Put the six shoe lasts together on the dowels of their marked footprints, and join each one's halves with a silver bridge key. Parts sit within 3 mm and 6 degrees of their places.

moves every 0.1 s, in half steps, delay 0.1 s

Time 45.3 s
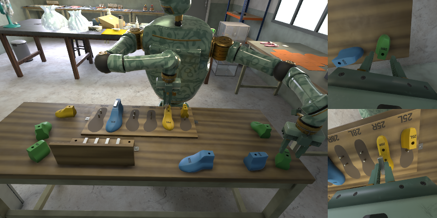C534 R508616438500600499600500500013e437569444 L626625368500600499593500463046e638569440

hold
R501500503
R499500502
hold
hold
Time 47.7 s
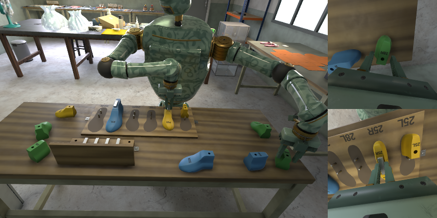C534 R510626440501600500600499501013e438575444 L626632368500600499593500463046e637571440

L499498502500500500460
L500498500500500500465
hold
hold
R500496500 L499492502
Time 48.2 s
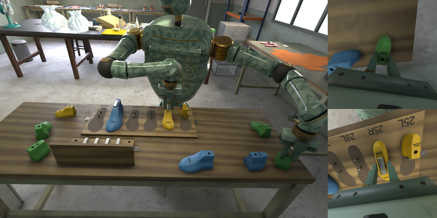C534 R510626440501600500600499501027e438576444 L626632368500600499593500463026e637571440

R500488500e503500499 L499482502
R499474502e503494499 L499458502
R499464502e501480496 L494436504
R491460501500496500500e494472498 L477416511500498500500
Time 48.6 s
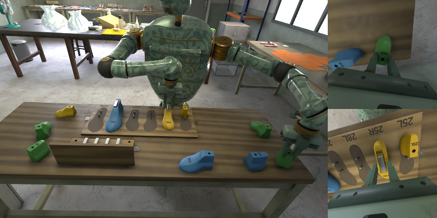C534 R510622440501600500600499501027e438575444 L626627368500600499593500463026e638570440

R478464501499492502500 L456410523500496500500
R457474502500486500500 L424422535500494500500
R437486504500478500516 L396442549500494500500
R416496503500468500500 L378468557502492501500
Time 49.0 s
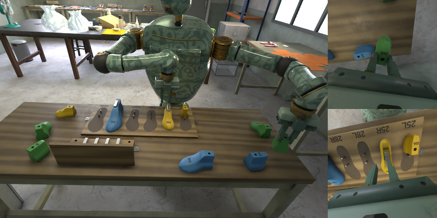C534 R504616440501600500600499509027e434570445 L614610373500600498594499465026e640564442

R402498502500462500500 L373486562502492501500
R393500503500460500500 L370498565502490501500
R391498502500458500500 L368500564502490501500
R389498504501458503500 L368500564502492501500
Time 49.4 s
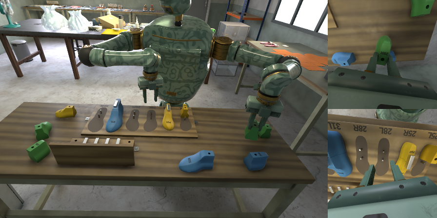C534 R484616440501600499594499535043e415566454 L588608386501600498596499472026e638563439

R389498504501458503500 L368500564501492503500
R391500502500458500500 L368498564501490503500
R391500502500458500500 L368498564502490501500
R389498504499458502500 L368500564502492501500
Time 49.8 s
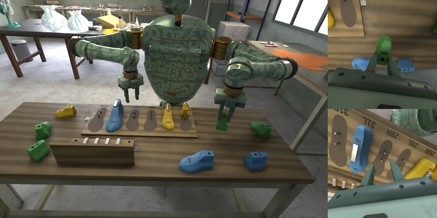C534 R461616441501600499579500562043e397561471 L562608398500600499598500478026e629562430

R389498502499456502500 L368500564501492503500
R391498502499456502500 L368500564501492503500
R389500504502458501500 L368498564500490500500
R389498502500458500500 L368498564500490500500
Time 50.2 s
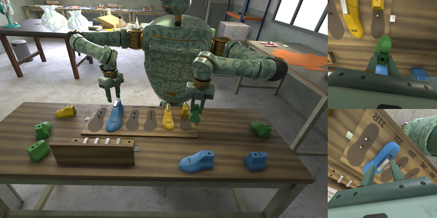C534 R438616441501600499557501582043e387558490 L535608411500600499599500483026e610559418

R389498502499456502500 L368498564499492502500
R391498502499456502500 L368500564501492503500
R391500502499458502500 L368500562501490503500e362492494
R389502502499458502500 L368500562501490503500e362496507
